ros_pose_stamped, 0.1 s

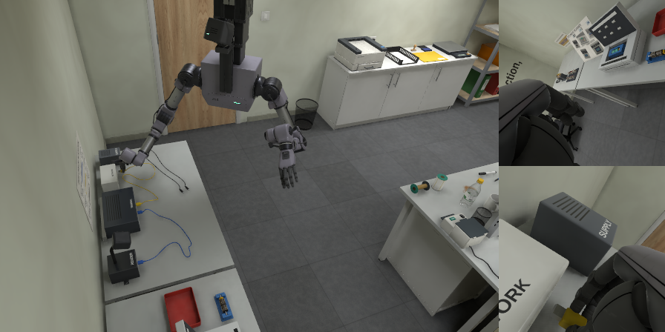R 218 -626 50, 6 -14 -99, -81 -59 3, 11, tips 15 34 124, 22 60 125, 5 60 125, -12 43 56, -28 40 51. L 416 401 427, 14 41 -90, -99 3 -14, 96, tips 15 12 123, 26 -105 124, 5 -106 125, -16 -106 122, -40 -102 103. Base. Camera 1657 445 1535, -75 -14 -65, -23 97 6
right_pose: {position: {x: 0.2183, y: -0.6260, z: 0.0500}, orientation: {x: 0.889, y: -0.451, z: 0.060, w: 0.047}}
right_gripper: {position: 0.0112}
right_thumb: {thumb_x: 0.0152, thumb_y: 0.0336, thumb_z: 0.1241}
right_index: {index_x: 0.0216, index_y: 0.0601, index_z: 0.1252}
right_middle: {middle_x: 0.0050, middle_y: 0.0596, middle_z: 0.1252}
right_ring: {ring_x: -0.0118, ring_y: 0.0430, ring_z: 0.0556}
right_little: {little_x: -0.0277, little_y: 0.0398, little_z: 0.0511}
left_pose: {position: {x: 0.4156, y: 0.4014, z: 0.4271}, orientation: {x: -0.688, y: 0.692, z: 0.097, w: 0.197}}
left_gripper: {position: 0.0960}
left_thumb: {thumb_x: 0.0150, thumb_y: 0.0120, thumb_z: 0.1231}
left_index: {index_x: 0.0259, index_y: -0.1054, index_z: 0.1244}
left_middle: {middle_x: 0.0050, middle_y: -0.1062, middle_z: 0.1253}
left_ring: {ring_x: -0.0161, ring_y: -0.1063, ring_z: 0.1217}
left_little: {little_x: -0.0397, little_y: -0.1020, little_z: 0.1032}
base: {forward: 0.0000, left: 0.0000, turn_left: 0.000}

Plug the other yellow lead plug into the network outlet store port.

right_pose: {position: {x: 0.2189, y: -0.6271, z: 0.0494}, orientation: {x: 0.890, y: -0.450, z: 0.060, w: 0.048}}
right_gripper: {position: 0.0000}
right_thumb: {thumb_x: 0.0179, thumb_y: 0.0585, thumb_z: 0.1144}
right_index: {index_x: 0.0206, index_y: 0.0477, index_z: 0.1207}
right_middle: {middle_x: 0.0050, middle_y: 0.0486, middle_z: 0.1201}
right_ring: {ring_x: -0.0116, ring_y: 0.0427, ring_z: 0.0560}
right_little: {little_x: -0.0275, little_y: 0.0399, little_z: 0.0510}
left_pose: {position: {x: 0.4157, y: 0.4014, z: 0.4271}, orientation: {x: -0.688, y: 0.692, z: 0.097, w: 0.197}}
left_thumb: {thumb_x: 0.0150, thumb_y: 0.0119, thumb_z: 0.1231}
